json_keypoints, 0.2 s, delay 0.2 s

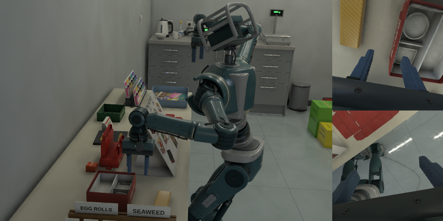R 286 -303 394, 0 0 -100, 0 -100 0, 110. L 181 573 121, 1 0 -100, 95 31 1, 50. Base. Camera -429 1726 774, 38 -87 -31, -91 -41 4
{"right": {"points": [285.9, -303.0, 514.2, 286.0, -238.0, 394.2, 285.8, -368.0, 394.3]}, "left": {"points": [180.7, 573.0, 240.9, 214.7, 584.0, 121.1, 148.1, 562.5, 120.7]}, "base": [0.0, 0.0, 0.000]}

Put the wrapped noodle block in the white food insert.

{"right": {"points": [285.9, -303.2, 514.2, 286.0, -238.2, 394.2, 285.8, -368.2, 394.1]}, "left": {"points": [109.6, 534.1, 218.1, 151.4, 546.7, 98.0, 67.1, 521.4, 98.2]}, "base": [-0.1, 0.1, 0.000]}
